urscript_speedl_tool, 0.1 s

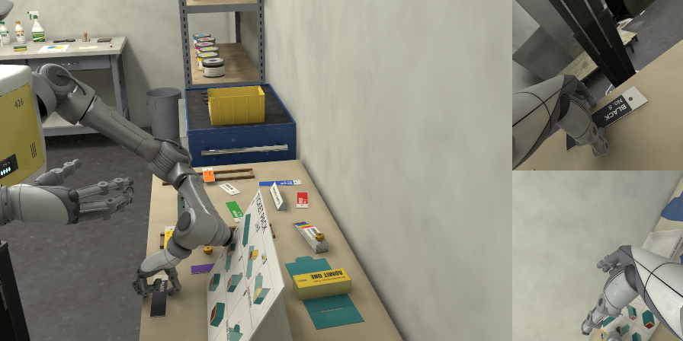R -278 372 845, 54 -6 84, 83 19 -52, 104, tips 9 -10 133, 25 112 135, 7 113 135, -11 113 131. L -276 852 1149, -1 100 -2, 99 2 12, 29, tips 15 -20 122, 16 -82 123, 7 -47 81, -11 -43 72. Base. Camera 856, -1 40 92, 100 2 0

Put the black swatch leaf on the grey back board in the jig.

speedl(in_tool([0.000, 0.000, 0.000, 0.00, 0.00, 0.00]), a=5) # right
rq_move(0) # right
set_thumb([0.000, 0.000, 0.000]) # right
set_index([0.000, 0.000, 0.000]) # right
set_middle([0.000, 0.000, 0.000]) # right
set_ring([0.000, 0.000, 0.000]) # right
speedl(in_tool([0.000, 0.000, 0.000, 0.00, 0.00, 0.00]), a=5) # left
rq_move(191) # left
set_thumb([0.005, -0.028, 0.001]) # left
set_index([0.004, 0.025, -0.002]) # left
set_middle([0.000, 0.000, 0.000]) # left
set_ring([0.000, 0.000, 0.000]) # left
set_base([0.000, 0.000, 0.00])
